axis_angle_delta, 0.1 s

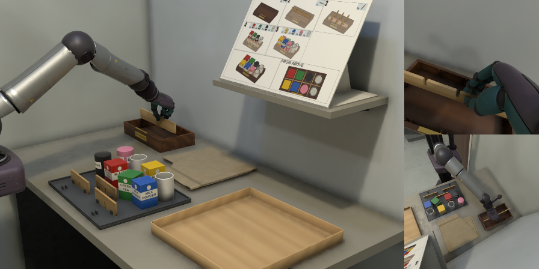R 761 180 93, 9 37 -92, 99 -9 6, 1, tips 15 39 124, 24 55 125, 6 55 125, -10 43 56, -21 40 53. Base. Camera -342 -1607 717, 56 77 -32, 81 -59 -2

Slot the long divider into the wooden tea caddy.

position: 0.0 -0.1 -0.8; gripper: 0.0; thumb: 0.1 1.6 -0.6; index: -0.3 -0.9 -0.4; middle: -0.1 -0.7 -0.4; ring: 0.0 0.0 -0.1; little: 0.1 0.0 0.0
base: 0.0 0.0 0.0
